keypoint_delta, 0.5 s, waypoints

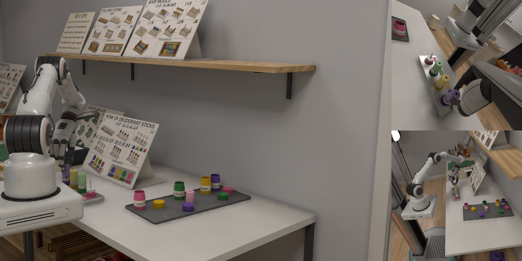R -539 524 1937, -1 100 -4, -19 -4 -98, 14, tips 21 42 176, 22 90 178, 9 64 88, -15 60 80, -31 59 73. Base. Camera 626, 0 19 98, 100 -1 0

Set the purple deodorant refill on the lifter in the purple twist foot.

R500506500496499487502500515t501508498i501492498m500500500r500500500l501499500 B500500500
